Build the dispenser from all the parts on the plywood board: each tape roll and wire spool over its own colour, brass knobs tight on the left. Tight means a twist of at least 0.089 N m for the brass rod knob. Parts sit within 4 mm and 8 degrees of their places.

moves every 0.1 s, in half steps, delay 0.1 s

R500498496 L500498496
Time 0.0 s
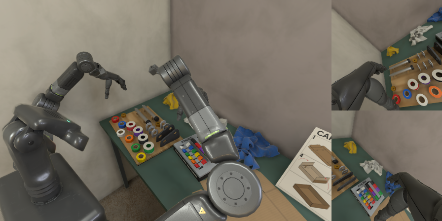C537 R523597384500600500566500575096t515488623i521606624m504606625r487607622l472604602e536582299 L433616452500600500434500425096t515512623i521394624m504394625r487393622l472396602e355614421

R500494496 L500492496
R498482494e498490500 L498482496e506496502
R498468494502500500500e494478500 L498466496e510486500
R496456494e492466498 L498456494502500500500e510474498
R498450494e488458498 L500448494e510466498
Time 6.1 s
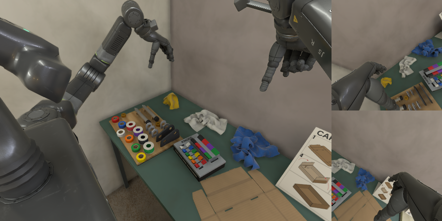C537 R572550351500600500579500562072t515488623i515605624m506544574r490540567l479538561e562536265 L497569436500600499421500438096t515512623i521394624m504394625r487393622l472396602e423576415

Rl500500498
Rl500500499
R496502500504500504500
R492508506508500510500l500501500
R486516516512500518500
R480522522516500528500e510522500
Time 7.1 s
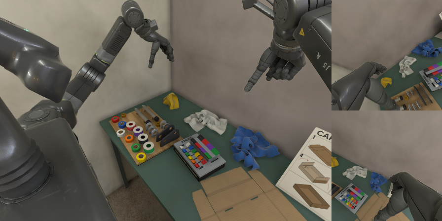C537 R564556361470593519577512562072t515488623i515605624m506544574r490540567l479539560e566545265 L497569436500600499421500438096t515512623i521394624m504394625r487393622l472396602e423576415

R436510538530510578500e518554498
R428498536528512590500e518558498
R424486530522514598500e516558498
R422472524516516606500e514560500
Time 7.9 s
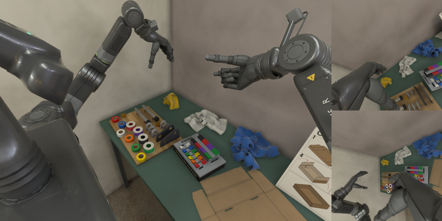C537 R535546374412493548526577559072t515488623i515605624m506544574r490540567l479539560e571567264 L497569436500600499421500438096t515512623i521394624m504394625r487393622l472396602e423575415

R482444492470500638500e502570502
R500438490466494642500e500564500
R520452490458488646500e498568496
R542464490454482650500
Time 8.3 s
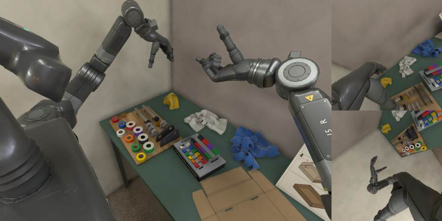C537 R534532373450434556448575542072t515488623i515605624m506544574r490540567l479539560e571579263 L497569436500600499421500438096t515512623i521394624m504394625r487393622l472396602e423576415

R564478492452476652500
R584500494450472656500
R600524496450470656500
R612550496450470658500
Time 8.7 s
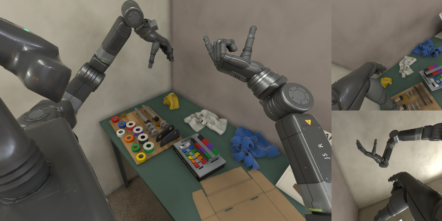C537 R550529373513438578401498514072t515488623i515605624m506544574r490540567l479539560e570594261 L497569436500600499421500438096t515512623i521394624m504394625r487393622l472396602e423576415

R618576494452470660500
R618602490454472660500
R612628482456476660500
R600648472458480656500
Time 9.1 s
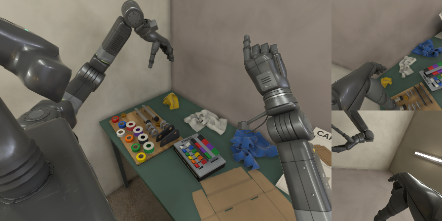C537 R574548373532497595452413514072t515488623i515605624m506544574r490540567l479539560e566607254 L497569435500600499421500438096t515512623i521394624m504394625r487393622l472396602e423576415

R584660460460486648500
R566660450460492636500e472556452
R552654442460496622500e472548452
R538644434462500608500e476538452
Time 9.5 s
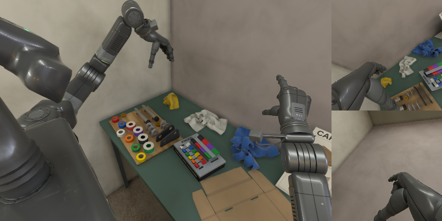C537 R588581365501543590541417539072t515488623i515605624m506544574r490540567l479539560e561618244 L497569435500600499421500438096t515512623i521394624m504394625r487393622l472396602e423576415

R528632426462504592500e478528450
R520622420462506578500e480520452
R516606418464506566500e482514454
R512594418466506554500e486510458
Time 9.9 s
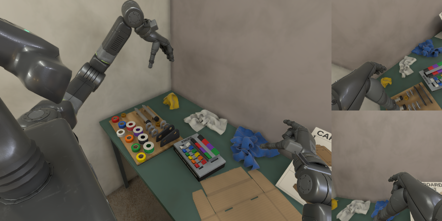C537 R592607351472556578579467552072t515488623i515605624m506544574r490540567l479539560e557622234 L497569435500600499421500438096t515512623i521394624m504394625r487393622l472396602e423576415

R510584418466506546500e488506462
R506570422470504538500e490502466
R504558426472504532500e492500470
R502548434476502526500e494500474
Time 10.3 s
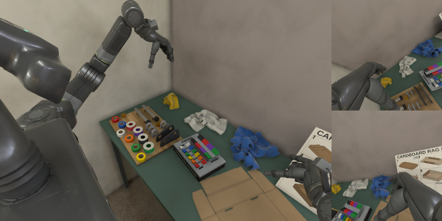C537 R594623335457560567585504552072t515488623i515605624m506544574r490540567l479539560e554623227 L497569435500600500421500438096t515512623i521394624m504394625r487393622l472396602e423576415

R500536444480502520500e494498480
R498528454484502516500e496498484
R498518466488502512500e496498488
R498514476492500508500
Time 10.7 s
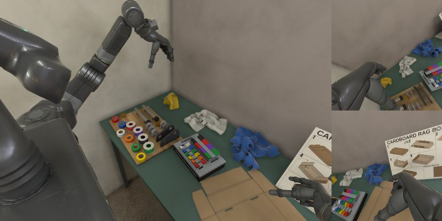C537 R594631324449562560585522548072t515488623i515605624m506544574r490540567l479539560e553623223 L497569435500600500421500438096t515512623i521394624m504394625r487393622l472396602e423576415

hold
R498500494
hold
hold
hold
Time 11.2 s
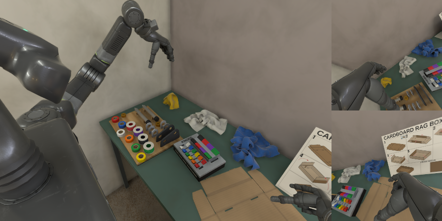C537 R593632322448562558584526548072t515488623i515605624m506544574r490540567l479539560e553623222 L497569435500600500421500438096t515512623i521394624m504394625r487393622l472396602e423576415

hold
hold
R498496498
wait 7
Li501500500r500511501l500502501
Li502500500m501500500r500542494l502524507
Li502500500m502500500r502563467l506554496
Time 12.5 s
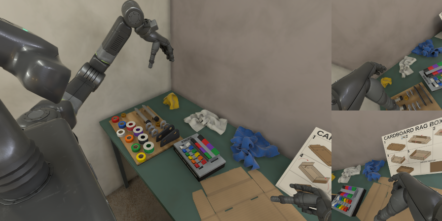C537 R593632322448562558584526548072t515488623i515605624m506544574r490540567l479539560e553623222 L497569435500600500421500438096t515512623i522395624m504394625r487410622l472402605e423576415

Lr503551448l507561468
Ll505539455
Ll501511465
Ll500499484
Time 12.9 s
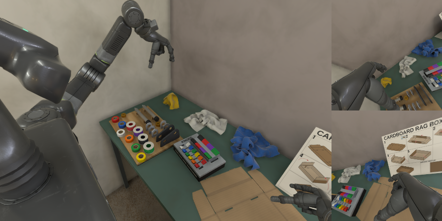C537 R593632322448562558584526548072t515488623i515605624m506544574r490540567l479539560e553623222 L497569435500600500421500438096t515512623i523394624m506394625r490461571l479462566e423576415

Lr500499495l500499494
Ll501500497
hold
hold
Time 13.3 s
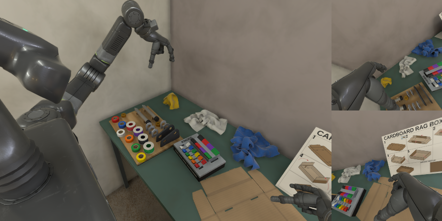C537 R593632322448562558584526548072t515488623i515605624m506544574r490540567l479539560e553623222 L497569435500600500421500438096t515512623i523394624m506394625r490460566l479461560e423576415

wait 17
Ri500498501 L498502498500502500500i501502501
Rt500506502i500488502 L500518494500510500500t500494501i501509501m500506500
Rt500511501i500483501 L502540490500522500500t500489501i500514501m500512500
Rt500511501 L506570488500538500500t500489501i500512500m500512500
Rt500511500i500490500 L508592484500550500500t500488500i500510500m500512500
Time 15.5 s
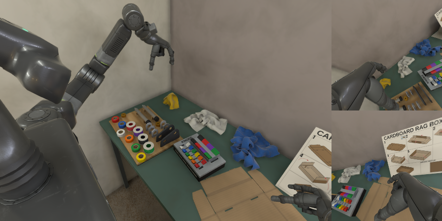C537 R593632322448562558584526548056t515496625i515591625m506544574r490540567l479539560e553623222 L498575434500600500416500446085t515504624i524406626m506402625r490460566l479461560e420581415

Rt500511500i500489500 L508606482500556500500t500487500i500511500m500512500
Rt500512500i500487500 L510612480500560498500t500488500i500512500m500512500
Rt500511500i500488500 L510614478500562498500t500487500i500511500m500512500
Rt500510500i500488500 L510614478500562500500t500489500i500512500m500512500
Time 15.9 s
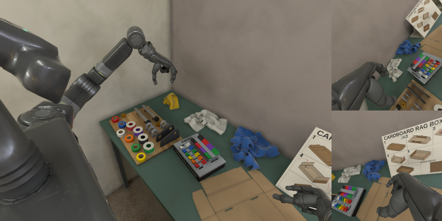C537 R593632322448562558584526548036t515509625i515577625m506544574r490540567l479539560e553623222 L500596431500600500402500482056t515490624i524420626m506417625r490460566l479461560e413591413

Rt500510500i500488500 L510614480500562500500t500490500i500512500m500512500
Rt500509500i501488500 L512616480500562500500t500491500i500506500m500511500
Rt500510500i500495500 L512616480500562500500t500492500i500504500m500505500
Rt500511500i500496500 L512616478500562500500t500497500i500502500m500503500
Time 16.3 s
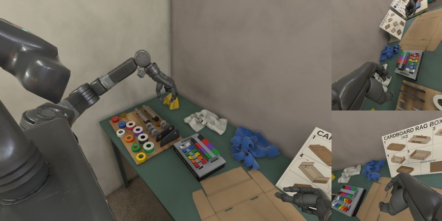C537 R593632322448562558584526548017t515521625i516563626m506543574r490540567l479539560e553623222 L502619427500600500403500524031t515477624i524432626m506432625r490460566l479461560e414600410

Ri500499500 L510614478500562498500t500497500
Rt501510497i502487496m500500499r500500498l500500499 L510612480500562498500t500494499i500505499m500505499r500500499l500500499
Rt500502500i500499500m500500501r500500499 L510612480500560500500t500498500i500501500m501501500
Rt500505499i500497499m500500499 L510602482502556500500i500499500
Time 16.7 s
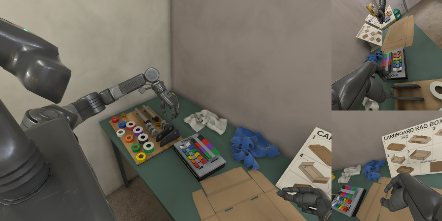C537 R593632322448562558584526548002t516533623i517555624m506544574r490540566l478539560e553623222 L505642424500600499421500561021t515472624i524436625m506435625r490460566l479461559e422609408

Rt501516495i502488495m500500498r500500498l501500498 L506580484502544500500m500498500
Rt500499500i500502500m500501500r500500501l501500500 L504556488502532500500l500500501
Rt499496501i499507502m500500501 L502530494500518500500
Rt499494502 L500514496500510500500
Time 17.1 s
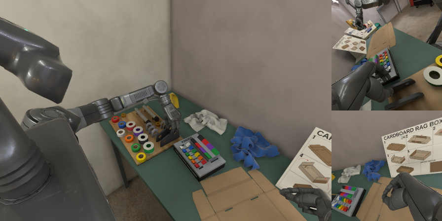C537 R593632322448562558584526548000t516538623i517554623m506544573r490540565l479539559e553623222 L506657421499600500441500581024t515472624i524434625m506434625r490460566l479461560e429612405

Rl500500501
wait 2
L500498500
L500500500
L500510500
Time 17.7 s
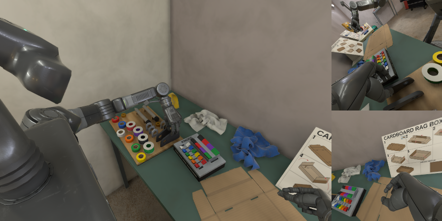C537 R593632322448562558584526548004t515533624i516560625m506544574r490540566l479539560e553623222 L506659421499600500443500582024t515472624i524434625m506434625r490460566l479461560e430613405

L498522498
L498530498
L498528498
L498518500
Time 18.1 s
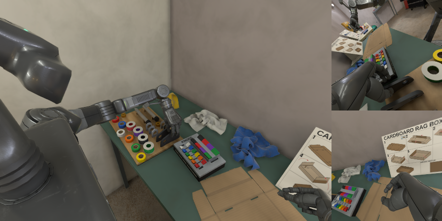C537 R593632322448562558584526548004t515533624i516560625m506544574r490540566l479539560e553623222 L506663421499600499443500582024t515472624i524434625m506434625r490460566l479461560e430614404

L498506500
hold
hold
hold
hold
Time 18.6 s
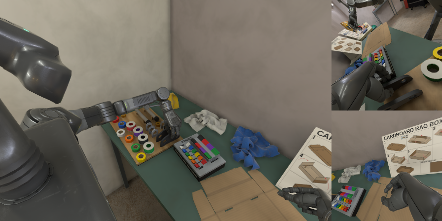C537 R593632322448562558584526548004t515533624i516560625m506544574r490540566l479539560e553623222 L506665421499600500443500582024t515472624i524434625m506434625r490460566l479461560e431615404

L498494498
hold
hold
L498498500
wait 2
Lt500495500i500505500m500504500
hold
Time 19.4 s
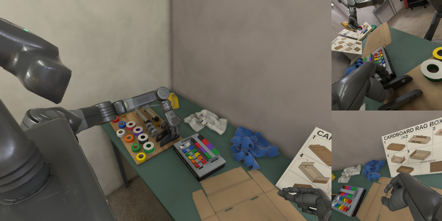C537 R593632322448562558584526548004t515533624i516560625m506544574r490540566l479539560e553623222 L506665421499600500443500582024t515472624i524434625m506434625r490460566l479461560e430615404

Lt500495500i500506500m500504500
Lt500495500i500506500m500504500
Lt500496500i500506500m500504500
Lt500495500i500506500m500504500
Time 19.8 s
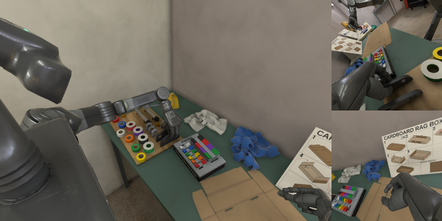C537 R593632322448562558584526548004t515533624i516560625m506544574r490540566l479539560e553623222 L506665421499600500443500582011t515466625i524441626m506439625r490460566l479461560e430615404

Lt500495500i500506500m500505500
Lt500500499i500501499m500505500
Lt500500499m500505500
Lt500496499i499504499m500500499
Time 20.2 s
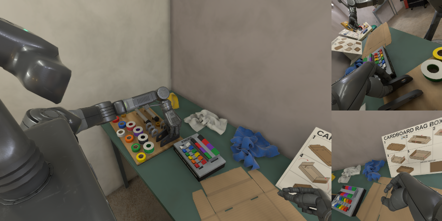C537 R593632322448562558584526548004t515533624i516560625m506544574r490540566l479539560e553623222 L506664421499600500443500582006t515465625i524444626m506444625r490460566l479461560e430615404

Lt501486496i498508498m500502498r500500499l500499499
Lt502479493i498511497m500505497r500500497l501500497
Lt502475491i497513495m499509496
Lt502477491r500500497l501500497
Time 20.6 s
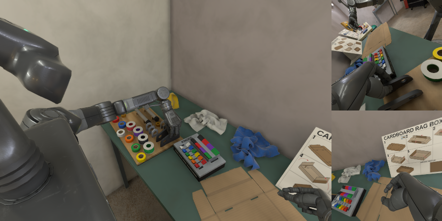C537 R593632322448562558584526548004t515533624i516560625m506544574r490540566l479539560e553623222 L506665421499600500443500582003t515463624i524445626m506444625r490460564l479461558e430615404

L498486498i496514494r500500497l501500497e496490506
L498462498
L504426496r500500497l500500498
L512392488500502498500
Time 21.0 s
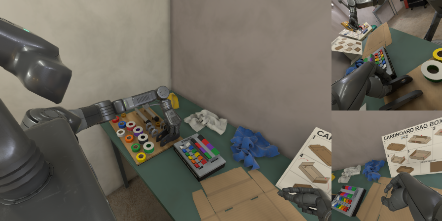C537 R593632322448562558584526548004t515533624i516560625m506544574r490540566l479539560e553623222 L506660421499600500443500582003t514463624i524446626m505444625r491460561l480461555e429612406

L526374472r500499497l500500498
L544372454500504500500
L568396432
L588428412500506500500r499499499l500499499
